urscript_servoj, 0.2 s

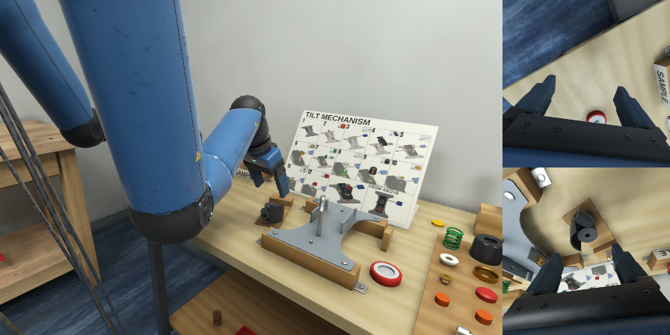R joints -22 4 105 -12 -87 27, 520 -86 112, 42 -5 -91, 12 99 0, 78. L joints 10 16 91 0 -101 -137, 551 301 106, 12 2 -99, 79 -60 8, 94. Torso joints 741. Base. Camera -44 -455 407, 74 58 -34, 62 -78 2
servoj([-0.3848, 0.0666, 1.8365, -0.2048, -1.5156, 0.4735]) # right
rq_move(43) # right
servoj([0.1808, 0.2866, 1.5888, 0.0037, -1.7573, -2.3976]) # left
rq_move(0) # left
set_torso([0.741])
set_base([0.000, 0.000, 0.0000])

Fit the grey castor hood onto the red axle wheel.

servoj([-0.3849, 0.0714, 1.8561, -0.2046, -1.5390, 0.4686]) # right
servoj([0.1809, 0.2905, 1.6050, 0.0038, -1.7769, -2.3976]) # left
set_torso([0.726])
